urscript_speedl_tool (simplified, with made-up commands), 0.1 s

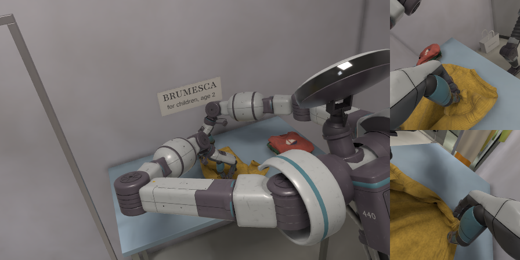R -75 994 1351, 10 99 5, -92 11 -37, 46, tips 22 25 153, 30 91 155, 6 91 154. L 23 990 1133, -1 100 -1, -97 -1 -24, 0, tips 21 -47 154, 29 -63 155, 6 -61 154. Base. Camera 1030, -7 53 85, 99 13 0

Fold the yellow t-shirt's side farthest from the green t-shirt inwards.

right: speedl(in_tool([-0.004, 0.028, 0.016, -0.39, -0.01, -0.02]), a=5)
right: rq_move(158)
right: set_thumb([0.000, 0.000, 0.000])
right: set_index([0.000, 0.000, 0.000])
right: set_middle([0.000, 0.000, 0.000])
left: speedl(in_tool([0.000, 0.000, 0.000, 0.00, 0.00, 0.00]), a=5)
left: rq_move(255)
left: set_thumb([0.000, 0.000, 0.000])
left: set_index([0.000, 0.000, 0.000])
left: set_middle([0.000, 0.000, 0.000])
set_base([0.000, 0.000, 0.00])
